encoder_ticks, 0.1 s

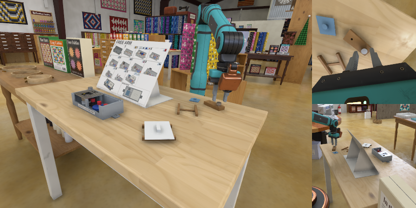R joints -31 -9 120 0 68 1, 477 247 48, 0 0 -100, -50 87 0, 34. Base. Camera 1200 398 277, -78 -52 -36, -56 82 4
1700,1950,3418,2049,2821,2058,34,0,0,2048

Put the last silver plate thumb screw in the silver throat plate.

1700,1955,3432,2049,2801,2058,34,0,0,2048
